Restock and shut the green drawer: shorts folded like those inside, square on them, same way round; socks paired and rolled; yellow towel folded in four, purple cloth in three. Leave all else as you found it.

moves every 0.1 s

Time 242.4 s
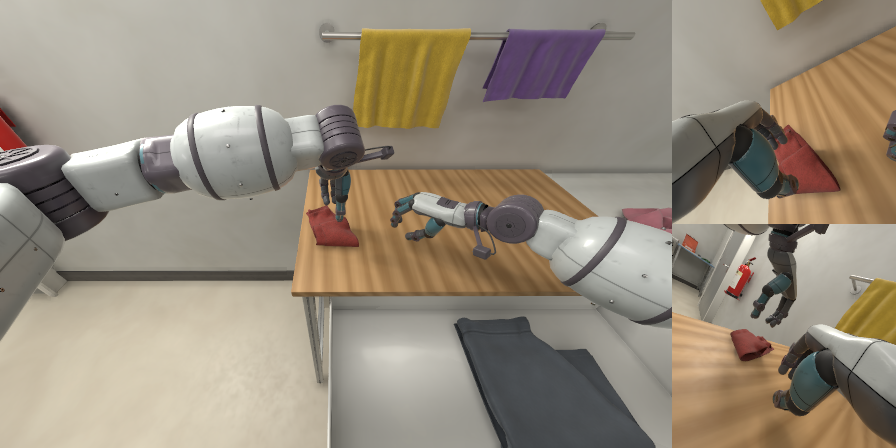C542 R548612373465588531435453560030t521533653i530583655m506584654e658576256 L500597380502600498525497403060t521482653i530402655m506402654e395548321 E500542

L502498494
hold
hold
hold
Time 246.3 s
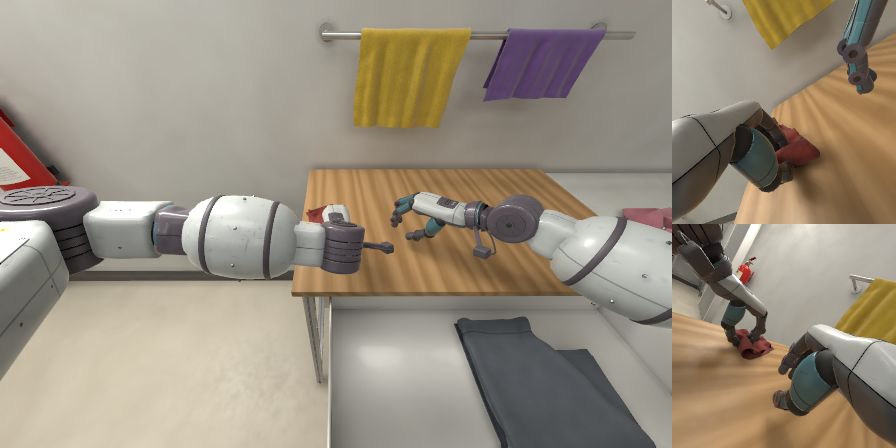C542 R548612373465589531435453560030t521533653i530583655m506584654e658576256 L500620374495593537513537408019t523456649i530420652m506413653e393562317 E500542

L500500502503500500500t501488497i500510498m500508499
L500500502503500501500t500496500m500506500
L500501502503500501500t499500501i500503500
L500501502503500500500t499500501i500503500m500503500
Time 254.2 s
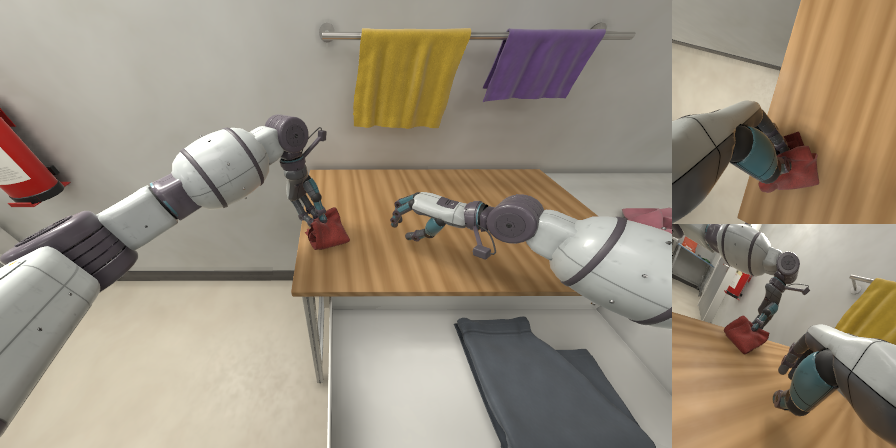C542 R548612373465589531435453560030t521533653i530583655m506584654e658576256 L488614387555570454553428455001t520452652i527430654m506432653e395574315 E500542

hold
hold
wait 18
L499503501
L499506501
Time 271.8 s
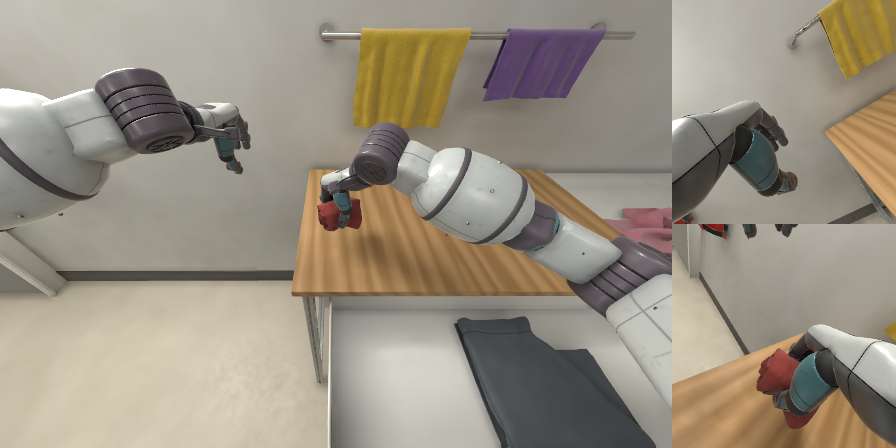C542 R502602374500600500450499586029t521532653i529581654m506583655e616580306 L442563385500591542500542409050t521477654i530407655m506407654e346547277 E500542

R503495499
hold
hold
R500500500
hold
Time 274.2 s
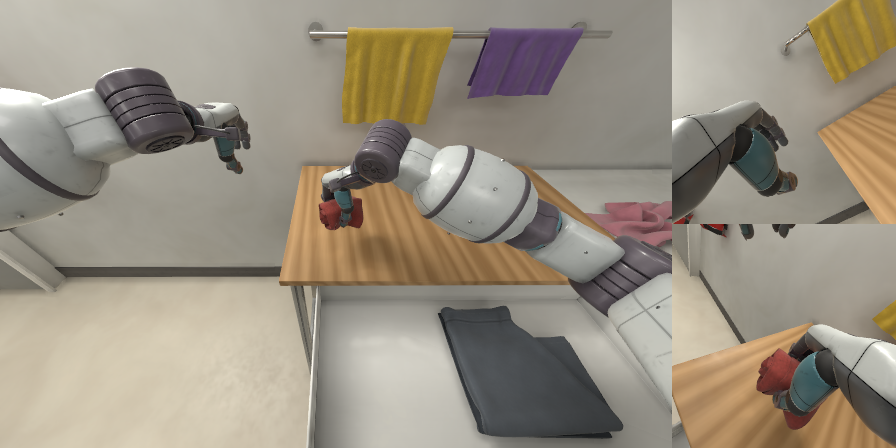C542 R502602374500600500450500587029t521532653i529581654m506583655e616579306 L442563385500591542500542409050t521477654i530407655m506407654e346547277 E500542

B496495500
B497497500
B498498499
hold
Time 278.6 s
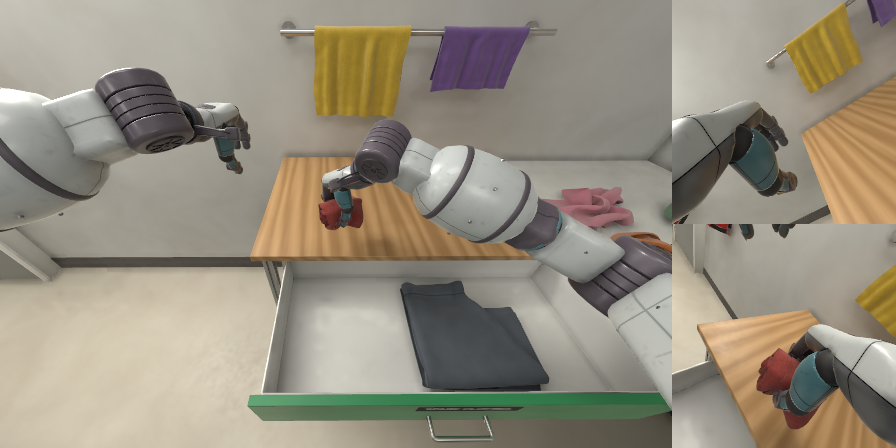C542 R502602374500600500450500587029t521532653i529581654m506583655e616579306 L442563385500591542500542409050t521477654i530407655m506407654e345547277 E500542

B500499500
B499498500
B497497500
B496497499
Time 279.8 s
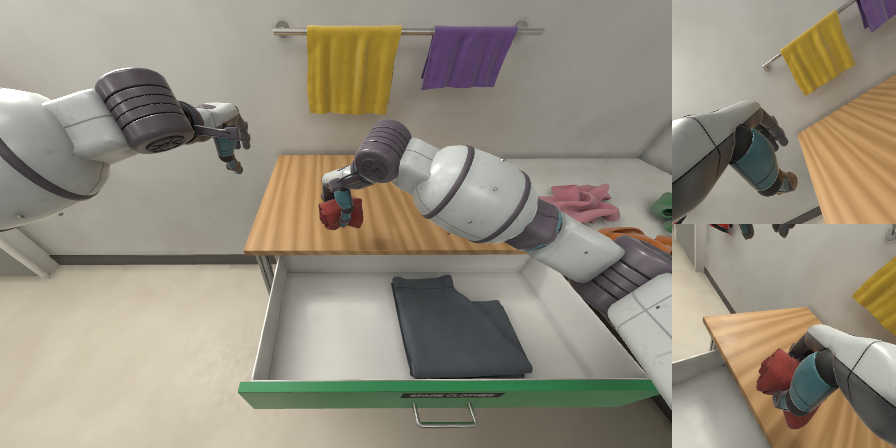C542 R502602374500600500450500587029t521532653i529581654m506583655e616579306 L442563385500591542500542409050t521477654i530407655m506407654e345547277 E500542

B494492500
B494493500
B494494500
B495495500
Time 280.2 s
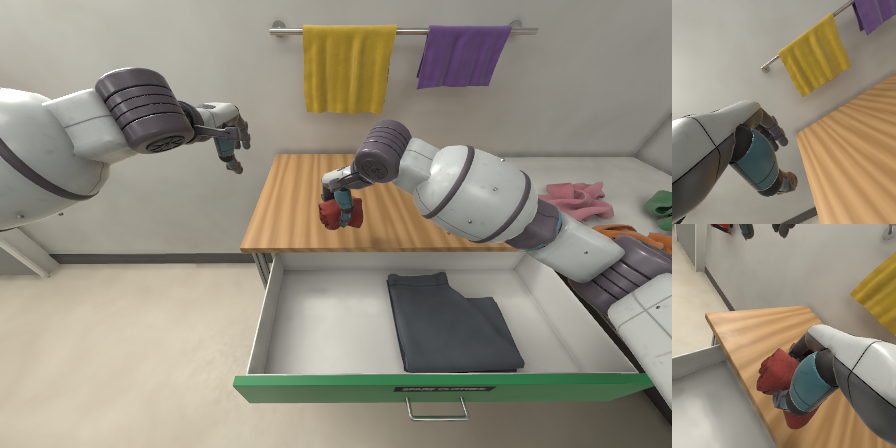C542 R502602374500600500450500587029t521532653i529581654m506583655e616579306 L442563385500591542500542409050t521477654i530407655m506407654e345547277 E500542

B496496500
B497496500
hold
hold
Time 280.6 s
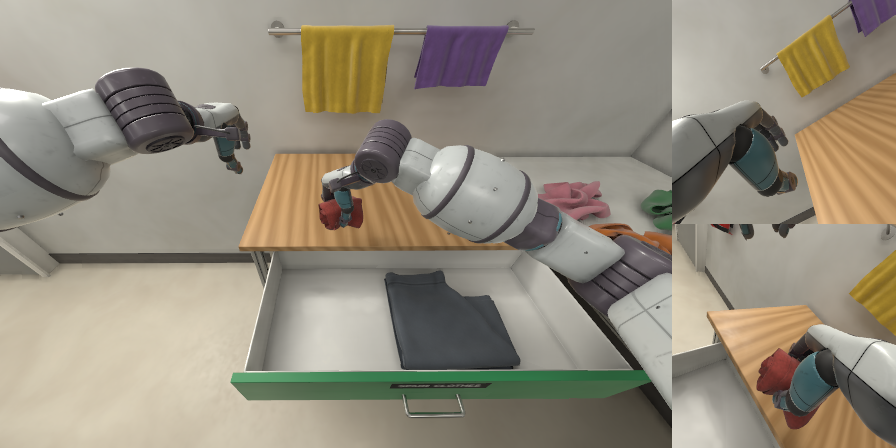C542 R502602374500600500450500587029t521532653i529581654m506583655e616579306 L442563385500591542500542409050t521477654i530407655m506407654e345547277 E500542

B499499500
hold
B498498500
B497496500
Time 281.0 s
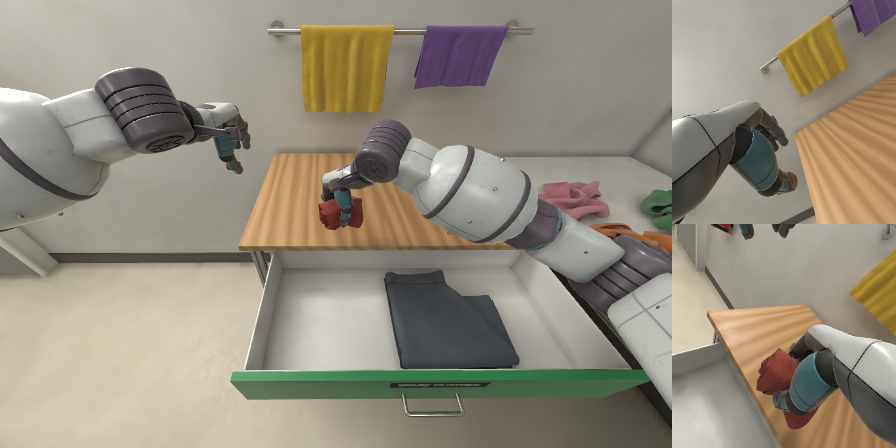C542 R502602374500600500450500587029t521532653i529581654m506583655e616579306 L442563385500591542500542409050t521477654i530407655m506407654e346547277 E500542

B495495500
B495494500
B494493499
B494493500
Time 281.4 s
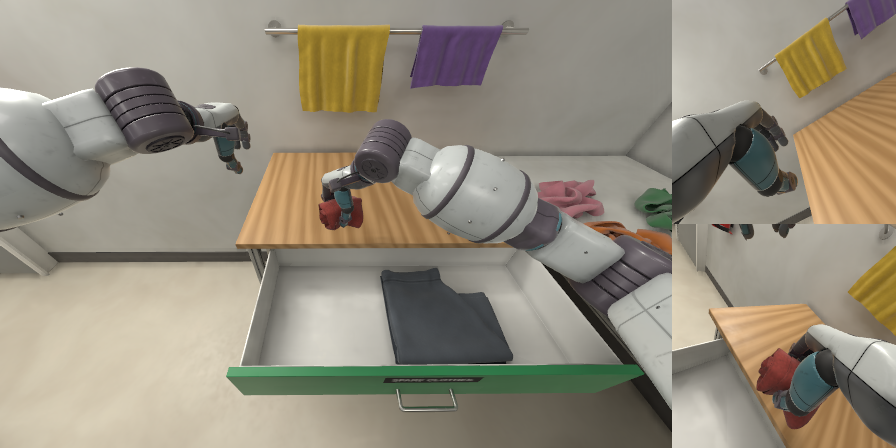C542 R502602374500600500450500587029t521532653i529581654m506583655e616579307 L442563385500591542500542409050t521477654i530407655m506407654e345547277 E500542

B493493500
B493492500
B493492500
B494492500
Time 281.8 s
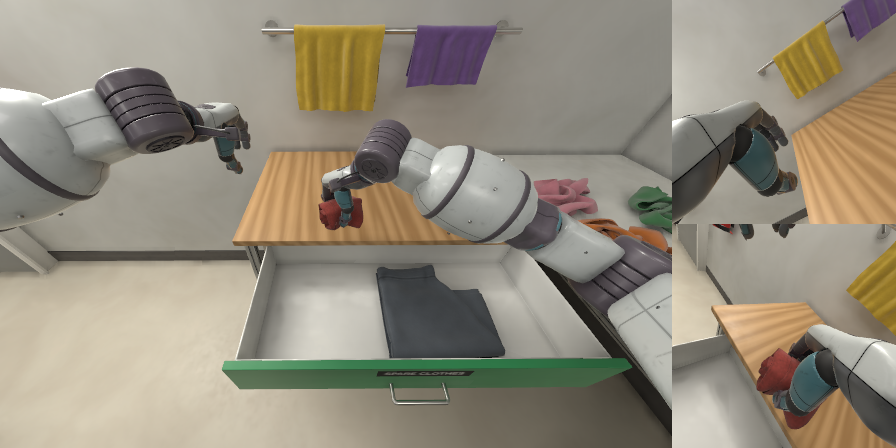C542 R502602374500600500450500587029t521532653i529581654m506583655e615579307 L442563385500591542500542409050t521477654i530407655m506407654e345547277 E500542

B494493500
B494493500
B494494500
B495495500
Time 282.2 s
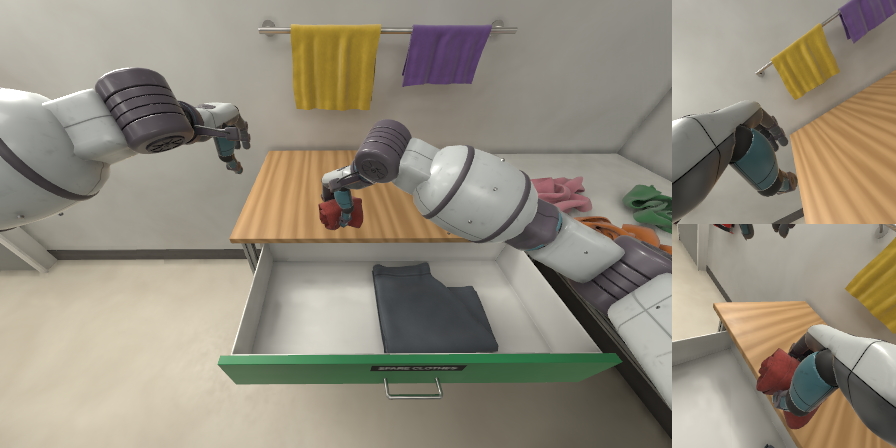C542 R502602374500600500450500587029t521532653i529581654m506583655e616579306 L442563385500591542500542409050t521477654i530407655m506407654e345547277 E500542

B496496500
B497496500
hold
hold
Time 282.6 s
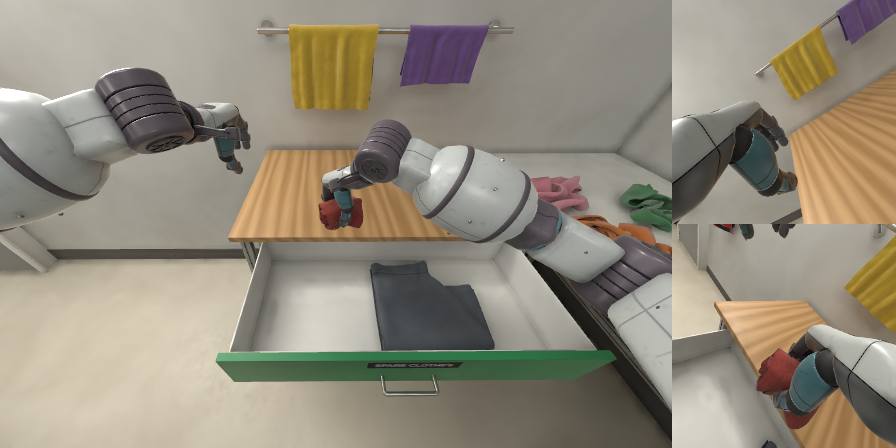C542 R502602374500600500450500587029t521532653i529581654m506583655e616579306 L442563385500591542500542409050t521477654i530407655m506407654e345547277 E500542

B499499500
hold
B498497500
B497496500
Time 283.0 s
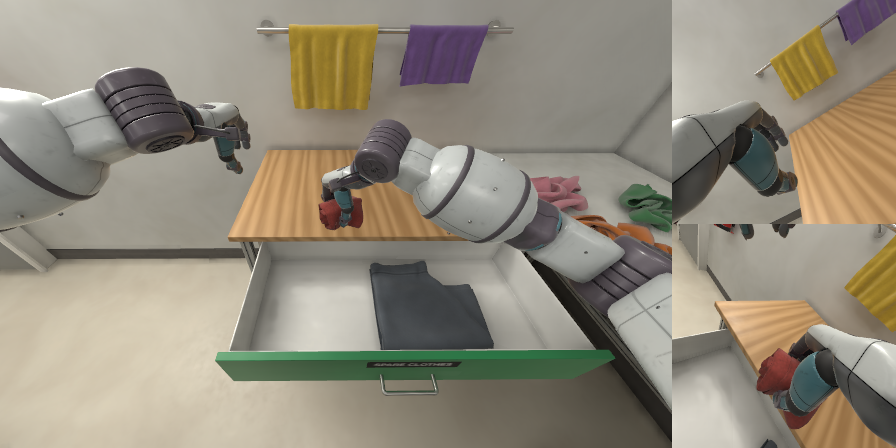C542 R502602374500600500450500587029t521532653i529581654m506583655e616579306 L442563385500591542500542409050t521477654i530407655m506407654e346547277 E500542

B495495500
B494494499
B494493499
B494493500
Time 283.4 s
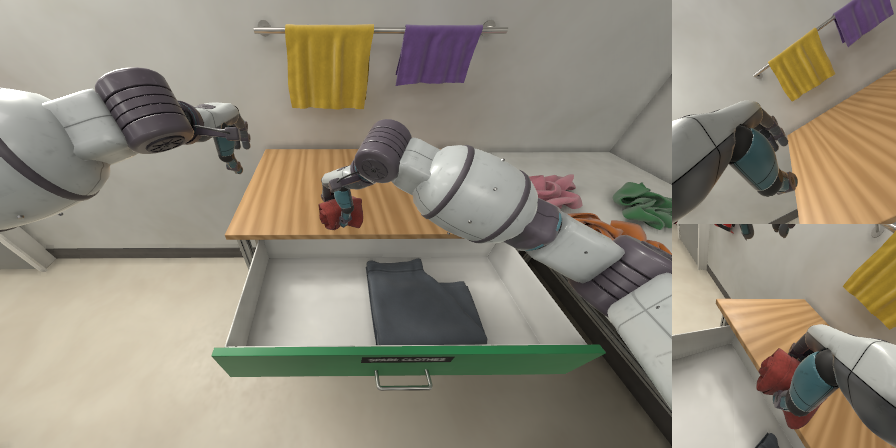C542 R502602374500600500450500587029t521532653i529581654m506583655e616579306 L442563385500591542500542409050t521477654i530407655m506407654e346547277 E500542

B494492501
B493492500
B493492500
B493493500
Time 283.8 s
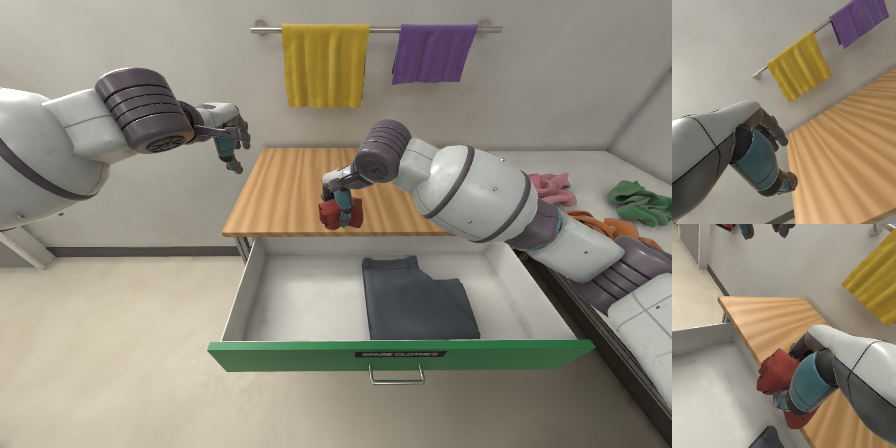C542 R502602374500600500450500587029t521532653i529581654m506583655e615579306 L442563385500591542500542409050t521477654i530407655m506407654e345547277 E500542

B494493500
B494493500
B495494500
B496495500
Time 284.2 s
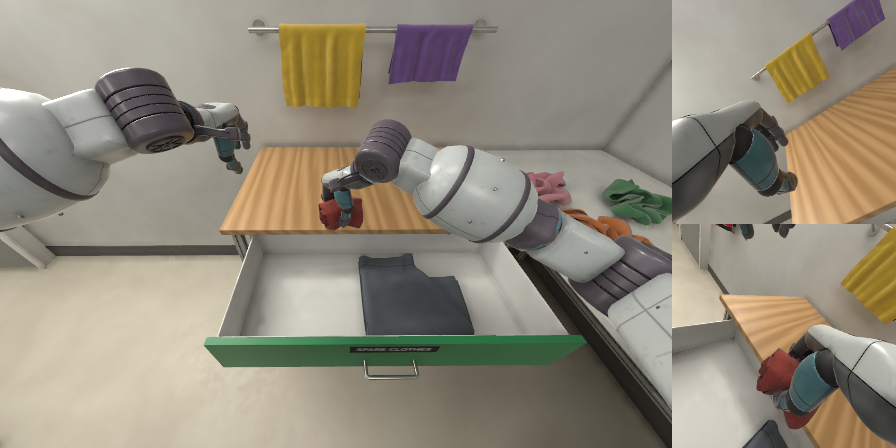C542 R502602374500600500450500587029t521532653i529581654m506583655e615579306 L442563385500591542500542409050t521477654i530407655m506407654e345547277 E500542

B497496500
B497497500
hold
hold
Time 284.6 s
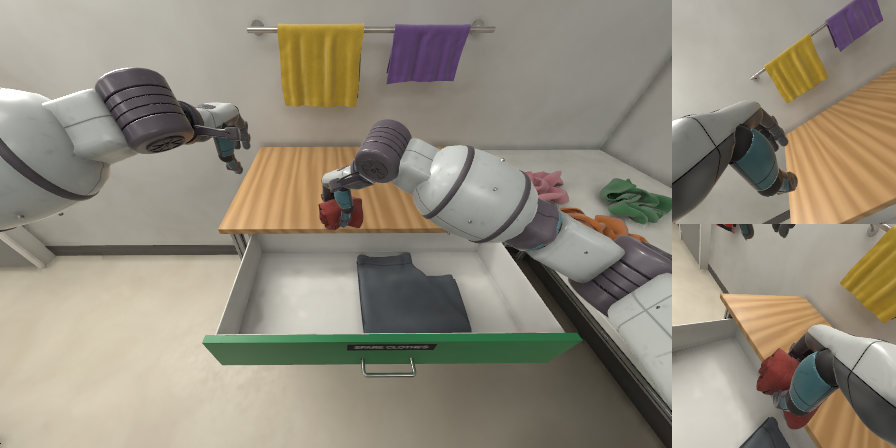C542 R502602375500600500450500587029t521532653i529581654m506583655e616579306 L442563385500591542500542409050t521477654i530407655m506407654e345547277 E500542

hold
hold
hold
hold
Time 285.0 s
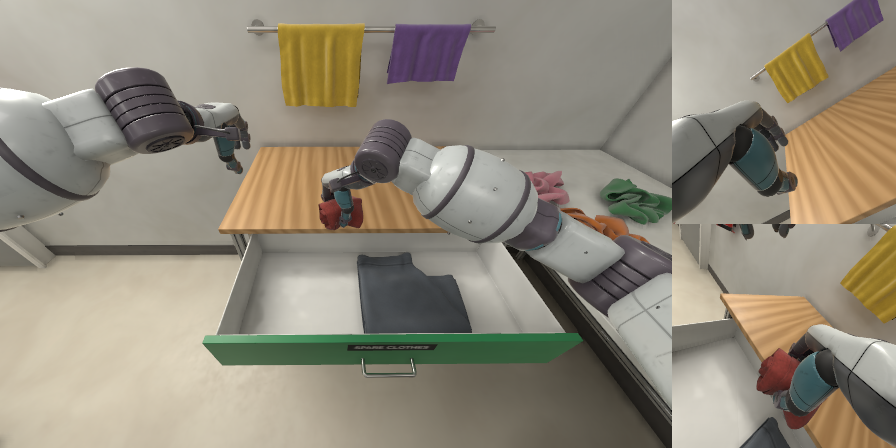C542 R502602374500600500450500587029t521532653i529581654m506583655e616579306 L442563385500591542500542409050t521477654i530407655m506407654e346547277 E500542

R517500496500502500500
R533500493500504500500
R541500492500505500500
R540500492500505500500
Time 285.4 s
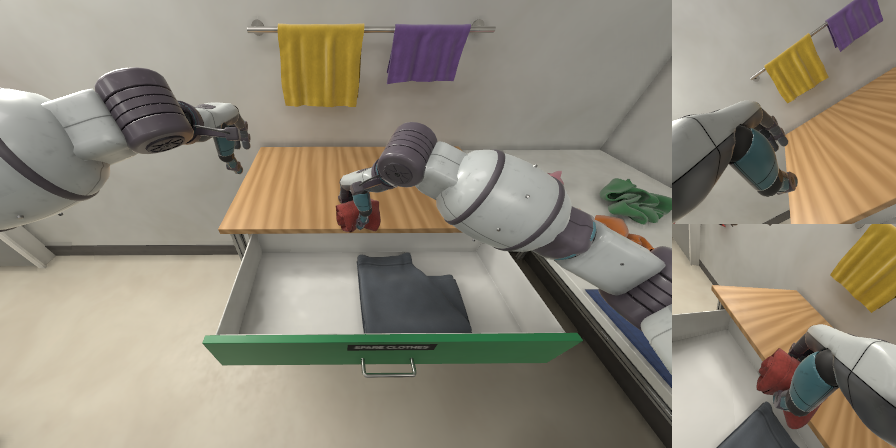C542 R515602372500600500455500590029t521532653i529581654m506583655e624579300 L442563385500591542500542409050t521477654i530407655m506407654e345547277 E500542

R539500492500505500500e530493476
R539501492499505500500e530492475
R539501491499506500500e528492475
R538501491499506500500
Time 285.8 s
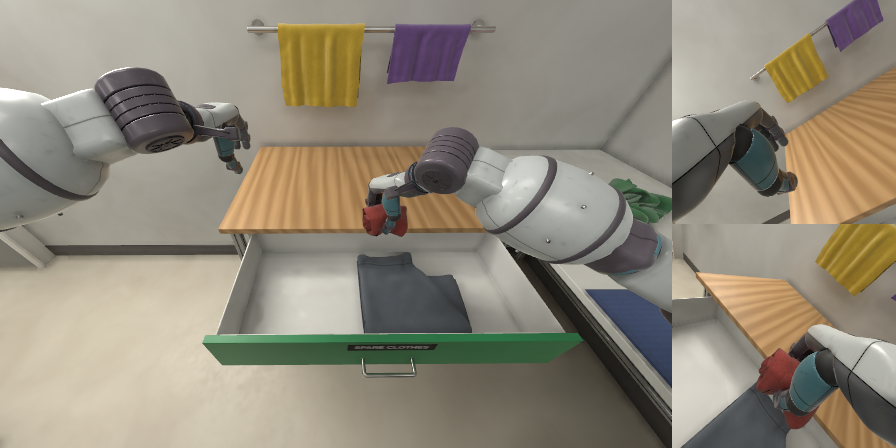C542 R530602368500600500462500592029t521532653i529581654m506583655e637576289 L442563385500591542500542409050t521477654i530407655m506407654e346547277 E500542

R538500492500505500500
R538501492500505500500
R538501491500505499500
R537500491499505499500
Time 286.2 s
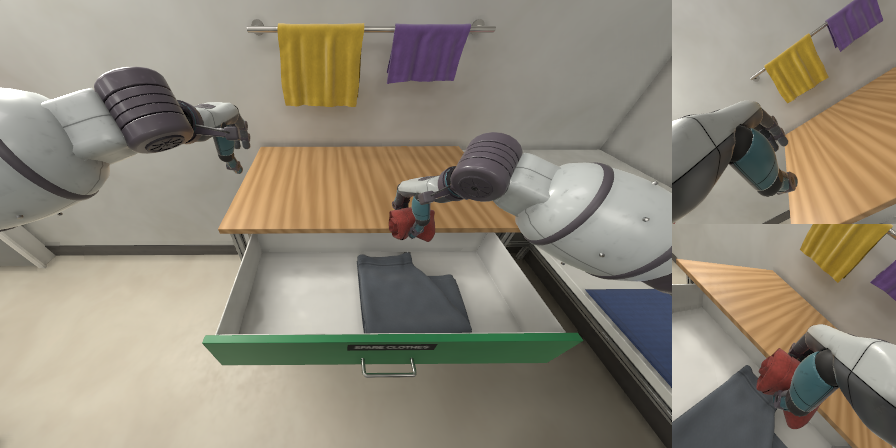C542 R548602364500600501470500595029t521532653i529581654m506583655e648573277 L442563385500591542500542409050t521477654i530407655m506407654e346547277 E500542

R537501491499505500500e522486471
R537501491500505500500e523483469
R537501491500505500500e521485469
R537502490499505500500e519486469
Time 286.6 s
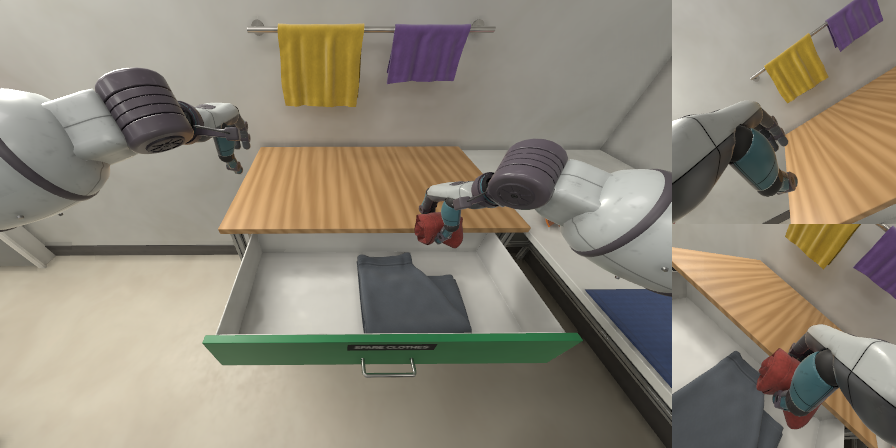C542 R562602361500600500476500597029t521532653i529581654m506583655e657567264 L442563385500591542500542409050t521477654i530407655m506407654e346547277 E500542

R538502490499505500500
R539503490500505500500
R541506489500505500500
R542509488500505500500
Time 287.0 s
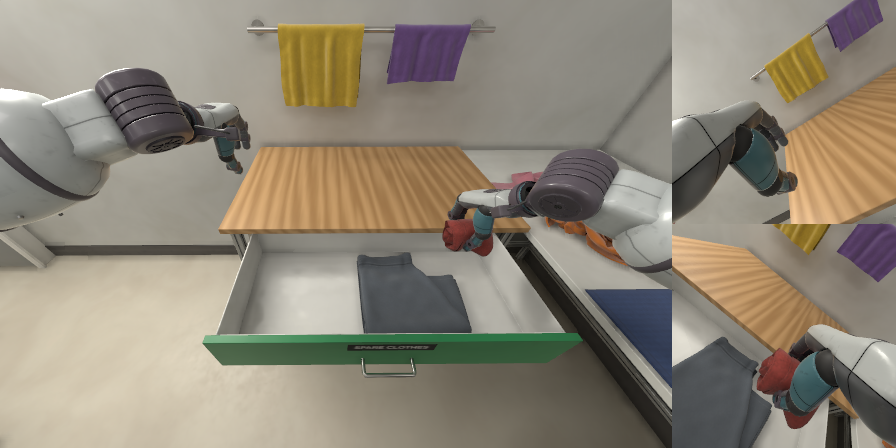C542 R581605356500600500484500599029t521532653i529581654m506583655e665560249 L442563385500591542500542409050t521477654i530407655m506407654e346547277 E500542

R541511488500505500500
R540512489500505500500
R537514489500505500500
R534516489500504500500
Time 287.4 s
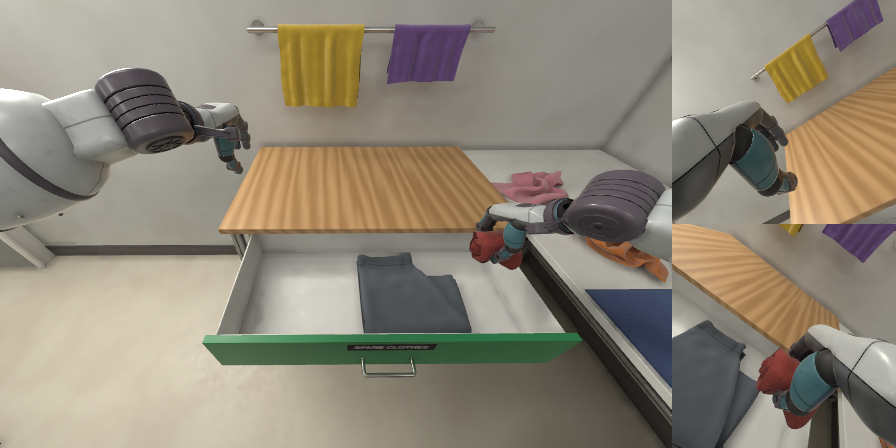C542 R597610351500600500491500600029t521532653i529581654m506583655e670551235 L442563385500591542500542409050t521477654i530407655m506407654e346547277 E500542

R528516491500504500500
R523516492500505500500
R517519493499504499500
R513521495
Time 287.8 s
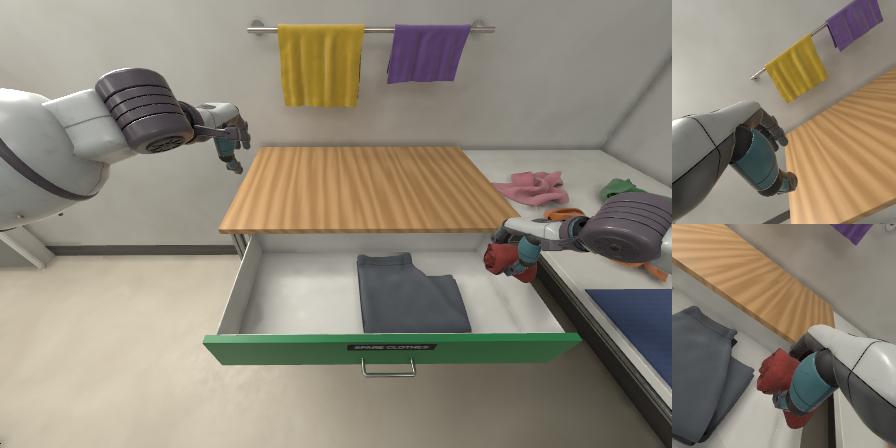C542 R606618347500600499497501600029t521532653i529581654m506583655e671546227 L442563385500591542500542409050t521477654i530407655m506407654e346547277 E500542

R511524496500501500500
R510527496501502500500
R507530496500502500500
R504529497
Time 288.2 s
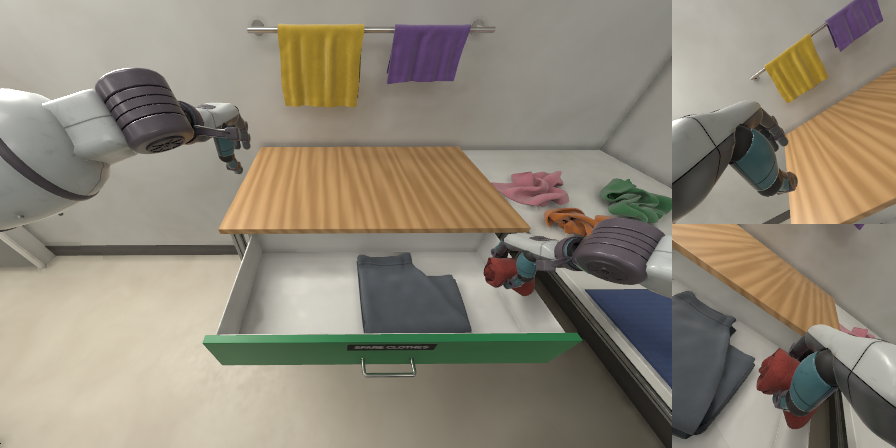C542 R610629346500600500499500600029t521532653i529581654m506583655e671546226 L442563385500591542500542409050t521477654i530407655m506407654e346547277 E500542

R502519498500501500500
hold
hold
hold
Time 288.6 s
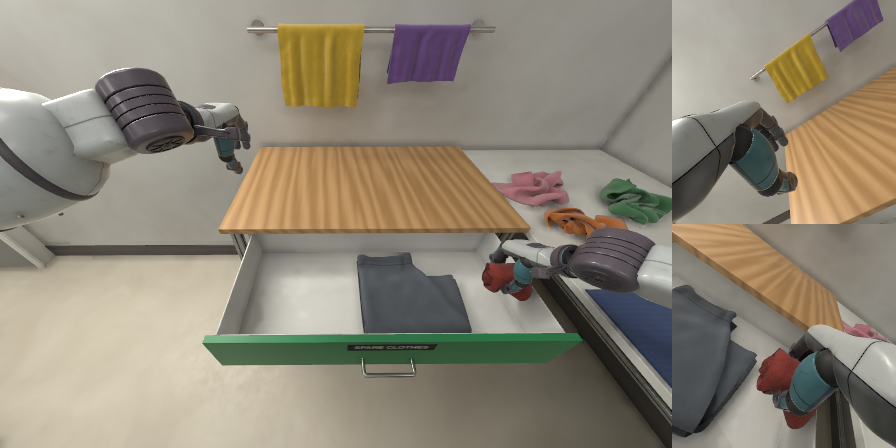C542 R611633346500600500500500600029t521532653i529581654m506583655e671548226 L442563385500591542500542409050t521477654i530407655m506407654e346547277 E500542

hold
hold
R500500501
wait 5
E488503
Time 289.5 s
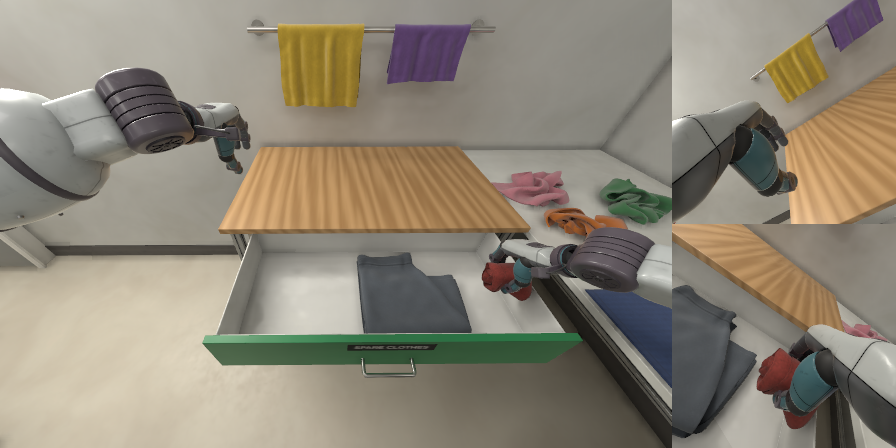C542 R611633346500600500500500600029t521532653i529581654m506583655e671548226 L442563385500591542500542409050t521477654i530407655m506407654e346547277 E500542

E461510
E429519
E405525
E401526
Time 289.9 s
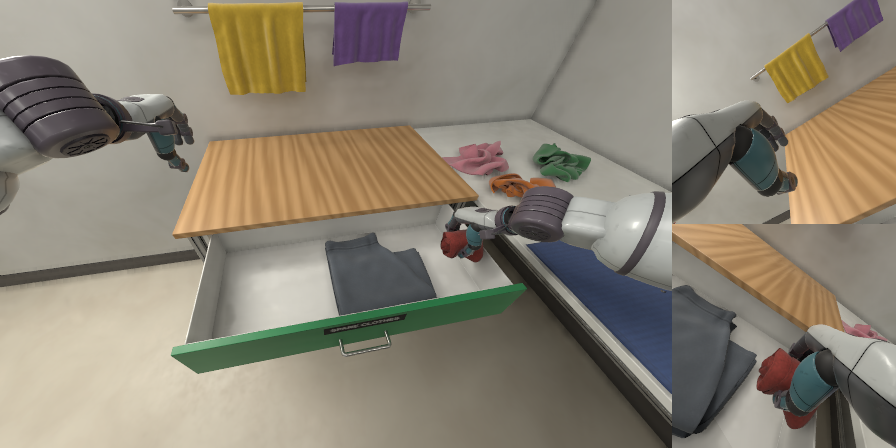C545 R588632364500600500482500598029t521532653i529581654m506583655e669547258 L416562373492591542516542411050t521477654i530407655m506407654e340546249 E490545

E418522
E449514
hold
hold
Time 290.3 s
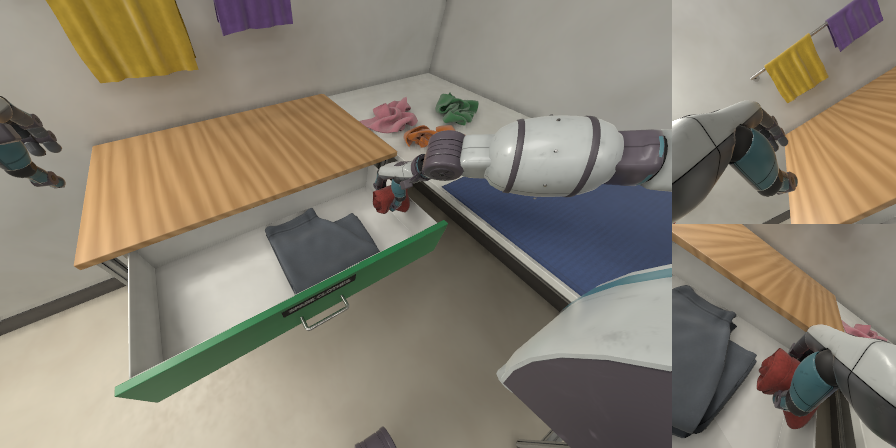C550 R539630387500600500451500587029t521532653i529581654m506583655e651545313 L374560339479591537545542421050t521477654i530407655m506407654e343544197 E470550

hold
hold
hold
hold
R501512497
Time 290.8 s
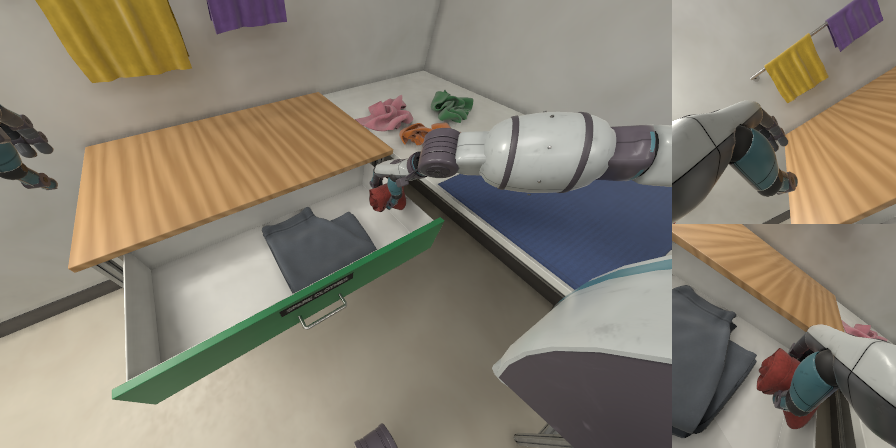C550 R538630388500600500450500586029t521532653i529581654m506583655e650545315 L373560337479591537545542422050t521477654i530407655m506407654e343544195 E470550

R502523493
R503528491
R503526493
R503525494
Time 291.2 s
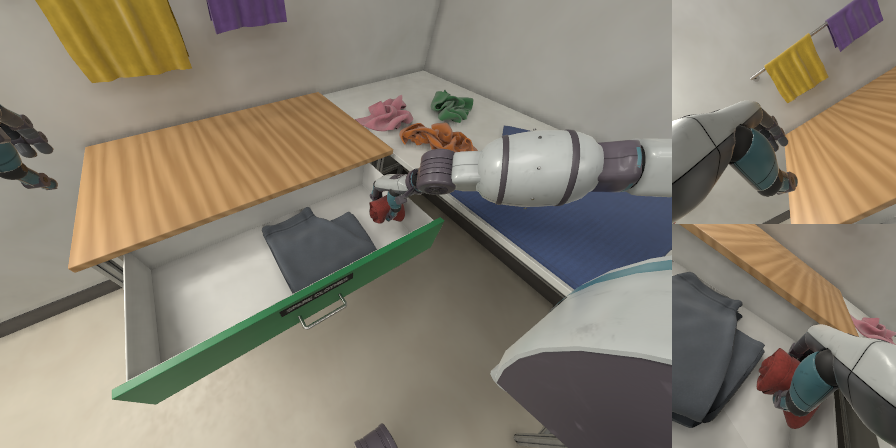C550 R539642385500600500450500586029t521532653i529581654m506583655e650548315 L373560337479591537545542422050t521477654i530407655m506407654e343544195 E470550

R502523494
R501520496
R500518497
R501516499e497504503
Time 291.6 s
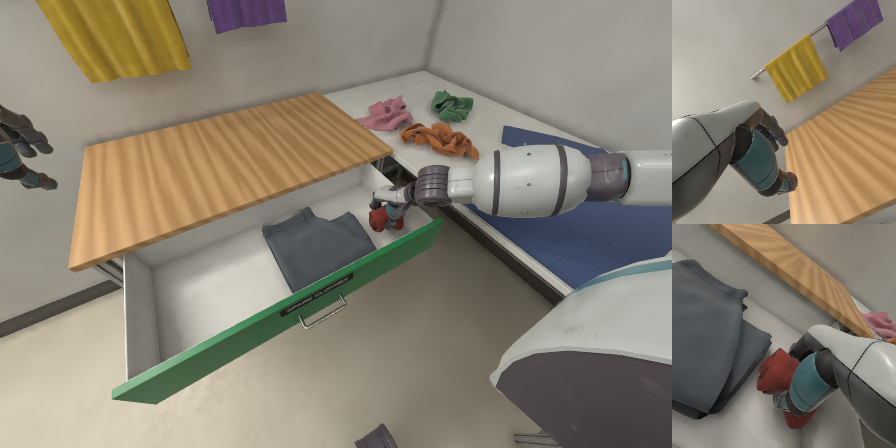C550 R539651383500600500450500586029t521532653i529581654m506583655e649551315 L373560337479591537545542422050t521477654i530407655m506407654e343544195 E470550

R501515499
R500512500
R500513499
R500511500
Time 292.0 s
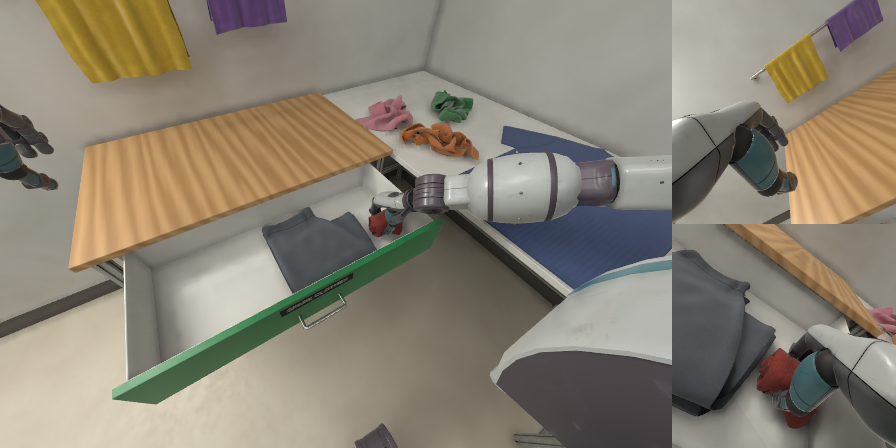C550 R540656383500600500450500586029t521532653i529581654m506583655e648553316 L373561338479591537545542422050t521477654i530407655m506407654e343544195 E470550

R500509500
hold
R500501500
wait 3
Rt500499500i501500501
Rt500491501i501509502m500509501
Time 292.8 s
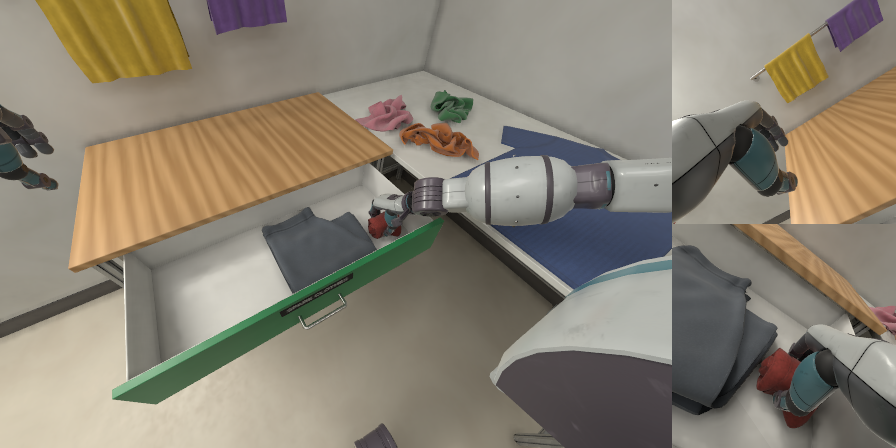C550 R540658383500600500450500587030t521532653i530581654m506583655e647555317 L373561338479591537545542422050t521477654i530407655m506407654e343544195 E470550

Rt500475501i500526502m500525501
Rt500467500i500536499m500532500
Rt500472499i500529498m500523500
Rm500516499
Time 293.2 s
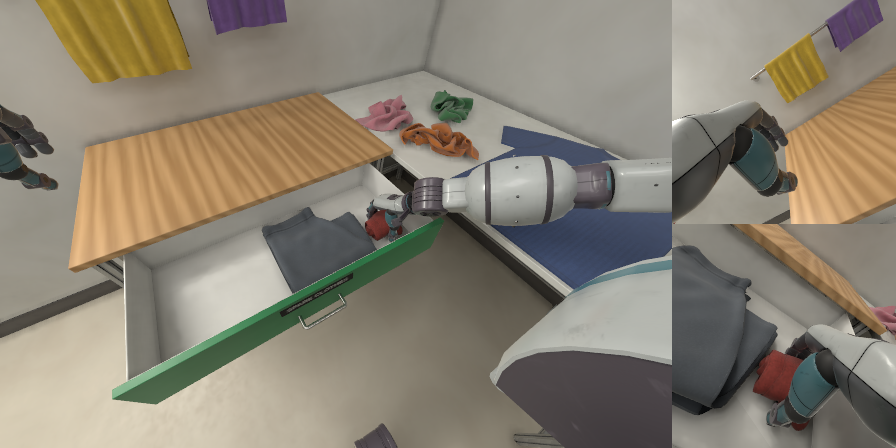C550 R540658383500600500450500587092t521501654i530615655m506613655e648555317 L373561338479591537545542422050t521477654i530407655m506407654e343544195 E470550

hold
hold
hold
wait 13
R500499500
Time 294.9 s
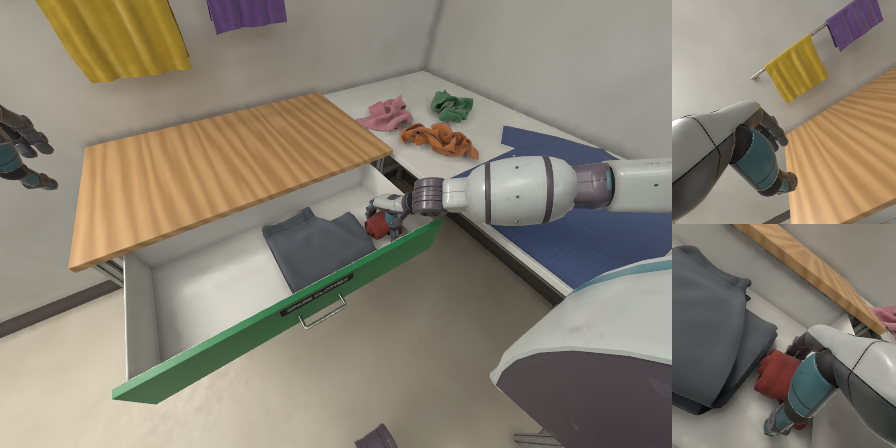C550 R540658383500600500450500587105t521495653i530620654m506621655e648555317 L373561338479591537545542422050t521477654i530407655m506407654e343544195 E470550

hold
hold
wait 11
R500492500
R500484501
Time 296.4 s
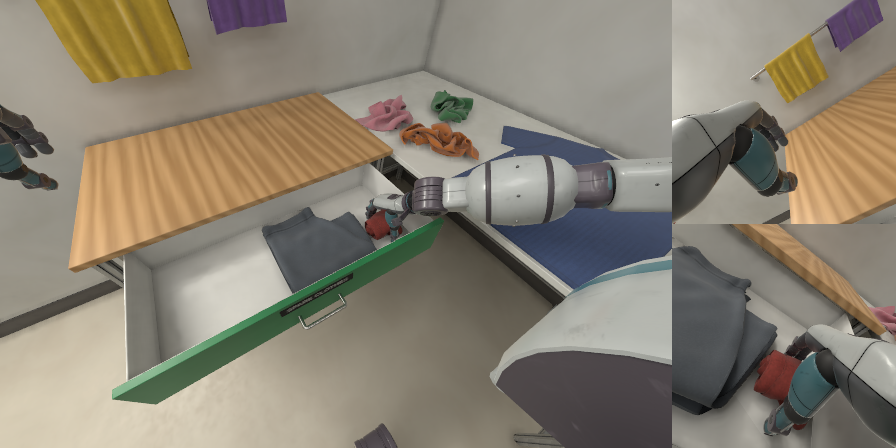C550 R540657383500600500450500587105t521495653i530620654m506621655e648554316 L373561338479591537545542422050t521477654i530407655m506407654e343544195 E470550

R500480501
R499480500
R499479501
R500478502
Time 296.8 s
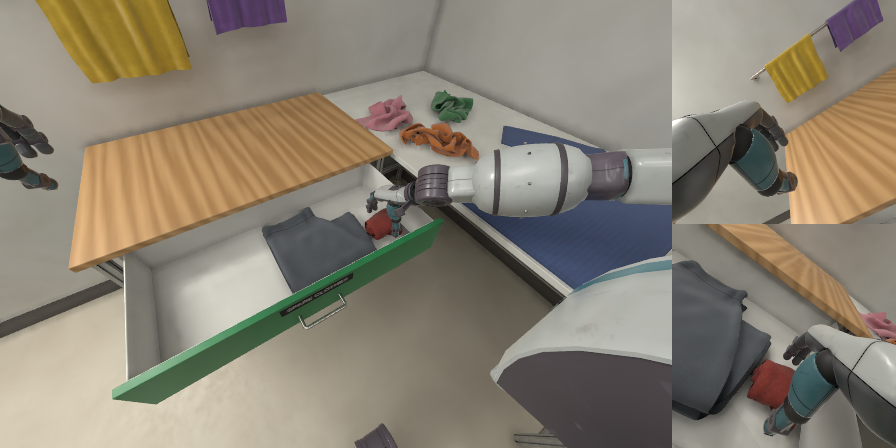C550 R539649383500600500450500587105t521495653i530620654m506621655e649550316 L373561338479591537545542422050t521477654i530407655m506407654e343544195 E470550

R500477501
R499475501t500502500i500497500m500499500
R498474501501500501500t500505500i500493500m500495500
R497473502502500502500t500508500i500491500m500492500
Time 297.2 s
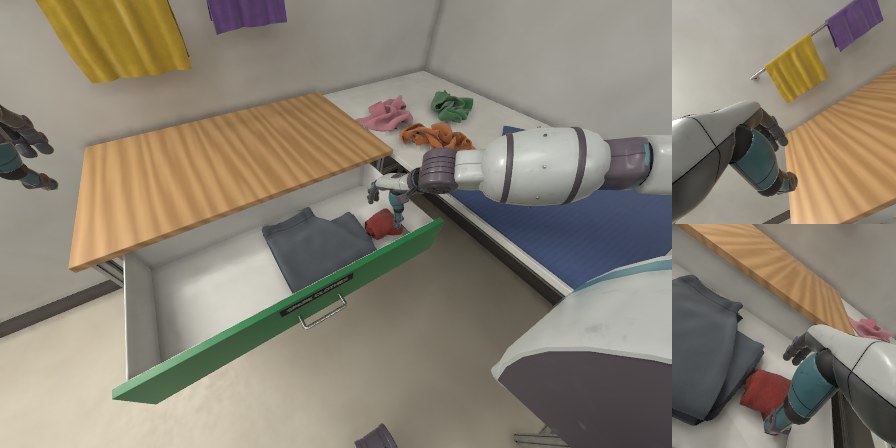C550 R539637384500600501450499587101t521497653i530617654m506619655e651545314 L373561338479591537545542422050t521477654i530407655m506407654e343544195 E470550

R495472502503500502500t500510500m500490500
R494471503503500502500t500504500i500495500m500495500
R493470502503500502500t500504500m500495500
R491469502503500502500i500497500m500499499
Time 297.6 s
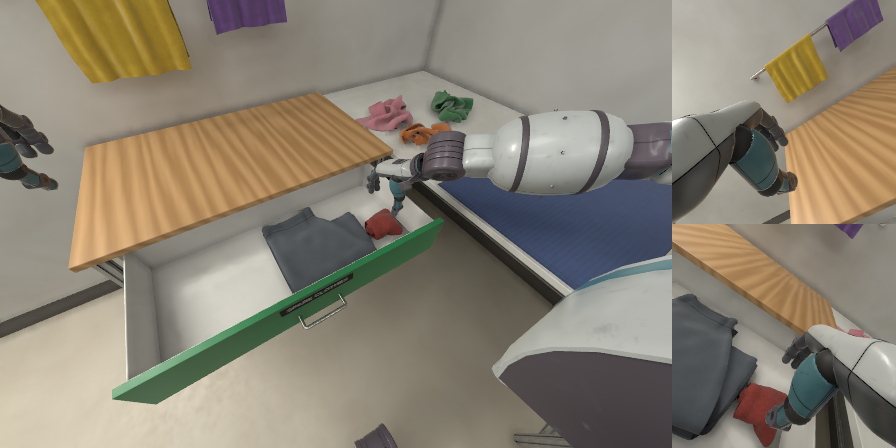C550 R536625385497600505450494586085t521505653i530609654m506611655e652541313 L373561338479591537545542422050t521477654i530407655m506407654e343544195 E470550

R489467503503500502500t500509500i500493500m500497499
R490468503503500501500t500501500i500499500m500499500
R494480502t501500500i500501500
R498493501t500497500
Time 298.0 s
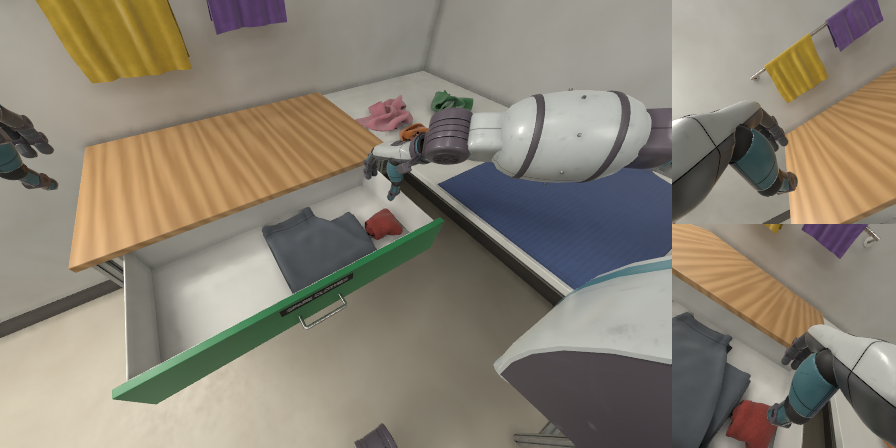C550 R533613386495599509450490586078t521509653i530607654m506608654e652540313 L373561338479591537545542422050t521477654i530407655m506407654e343544195 E470550

Rt500499500
hold
R497498500t500501500i500497500m500498500 L500499500
R485485501502500501500t500505500i500494500m500495500 L501495501
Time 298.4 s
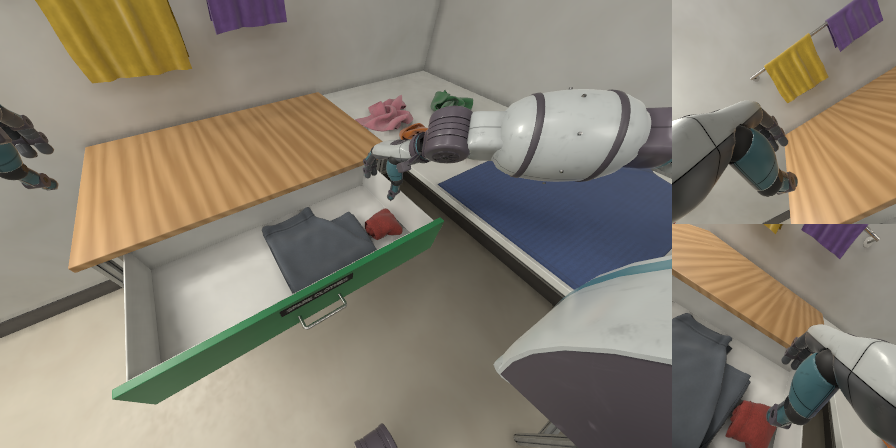C550 R532613386495599509450490586080t521508653i530608654m506608655e652540313 L373561338479591537545542422050t521477654i530407655m506407654e343544195 E470550

R471471503503500502500t500508500i500494500m500495500 L502490503
R464464503504500503500t500504500i500494500m500495500 L502486505501500501500
R464462504504500503500t500504500i500496500m500495500e480516522 L502486506
R465463504504500502500t500503500i500497500m500495500e478515524 L503486506
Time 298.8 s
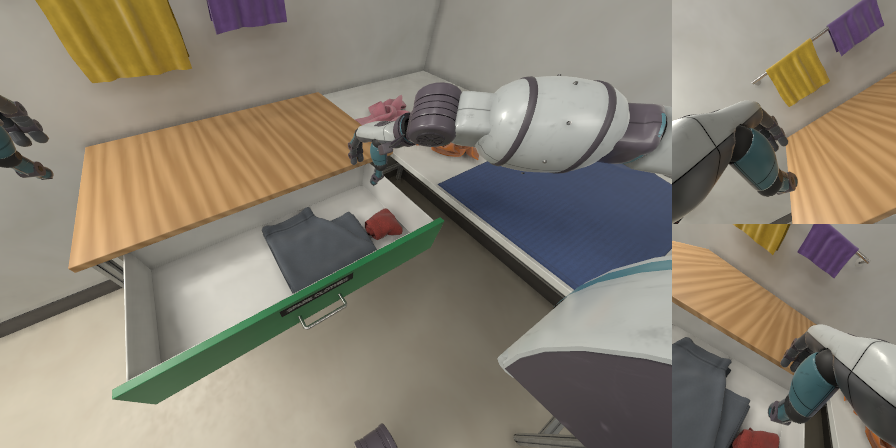C550 R519598387491599514451484585066t522514653i530600654m506602655e646547320 L374555339478590537545543422050t521477654i530407655m506407654e343543198 E470550

R465462504504500502500e475518525 L503485506501500500500
R465464503504500502500i500498500m500499500 L503484507
R466464504505500502500t500507500i500494500m500498500 L503484508
R467463505505500503500t500501500i500500501m500499500 L503483508501500501500
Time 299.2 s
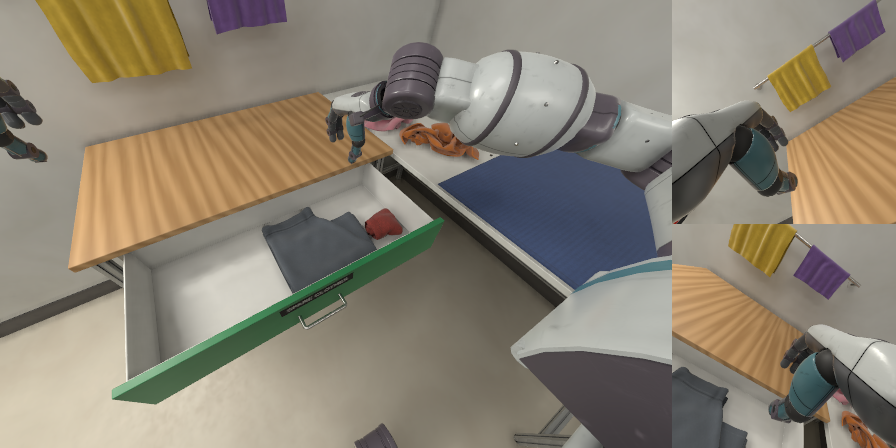C550 R505584389489598519451478584061t522517653i530598654m506599655e634554331 L375549342478590538545544422050t521477654i530407655m506407654e343541203 E470550

R467463505504500503500i500501500 L502483508
R468464505504500502500i500503500m500501500 L503483508e501491511
R468464505505500502500t500501500i500497500m500498500e465504524 L503482509
R469464505504500502500t500501500i500499500m500499500e465500523 L503482510501500501500
